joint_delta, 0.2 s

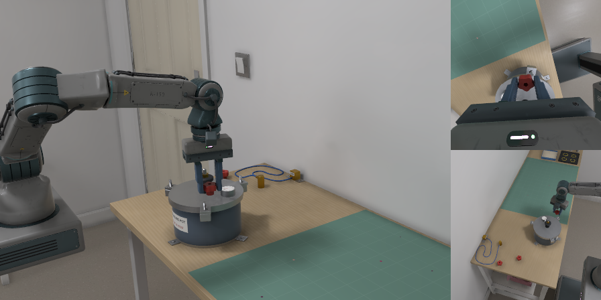R joints 93 56 83 100 -57 79 -72, 429 -344 175, 0 -1 -100, -96 28 0, 34. Torso joints 489. Camera -119 -1379 645, 48 82 -31, 86 -51 -5

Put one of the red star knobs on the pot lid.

R525508537542493506387494
